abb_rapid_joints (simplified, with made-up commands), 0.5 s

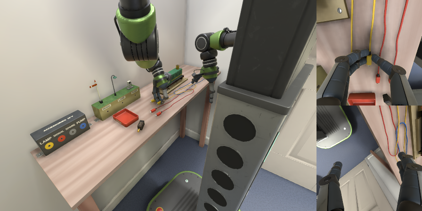R joints 4 -44 123 3 -100 18, 177 -243 84, 28 -17 -94, 89 -32 32, 126, tips 0 -75 146, 12 74 147, -12 74 147. L joints -45 18 55 24 -105 41, 344 -100 17, 0 3 -100, -100 8 0, 6, tips 0 13 145, 12 -9 146, -12 -11 147. Torso joints 816. Base. Camera -183 396 464, 62 -56 -55, -69 -72 -5
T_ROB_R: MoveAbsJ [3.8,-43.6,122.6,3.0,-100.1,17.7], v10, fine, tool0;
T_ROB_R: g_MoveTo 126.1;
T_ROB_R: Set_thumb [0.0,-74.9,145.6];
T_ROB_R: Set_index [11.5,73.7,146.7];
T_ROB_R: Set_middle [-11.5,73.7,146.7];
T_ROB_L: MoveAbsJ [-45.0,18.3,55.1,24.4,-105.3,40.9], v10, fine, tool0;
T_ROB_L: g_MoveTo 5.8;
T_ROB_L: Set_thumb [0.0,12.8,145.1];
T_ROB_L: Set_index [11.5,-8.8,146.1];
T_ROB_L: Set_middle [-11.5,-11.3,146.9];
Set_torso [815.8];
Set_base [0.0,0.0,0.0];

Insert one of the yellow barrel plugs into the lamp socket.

T_ROB_R: MoveAbsJ [3.7,-43.7,122.6,3.0,-100.1,17.8], v10, fine, tool0;
T_ROB_R: Set_index [11.5,73.6,146.7];
T_ROB_R: Set_middle [-11.5,73.6,146.7];
T_ROB_L: MoveAbsJ [-44.7,13.9,64.8,24.9,-106.9,41.2], v80, fine, tool0;
T_ROB_L: g_MoveTo 0.0;
T_ROB_L: Set_thumb [0.0,-1.0,139.4];
T_ROB_L: Set_index [11.5,-0.6,142.5];
T_ROB_L: Set_middle [-11.5,0.3,142.3];
Set_base [0.0,0.1,0.0];
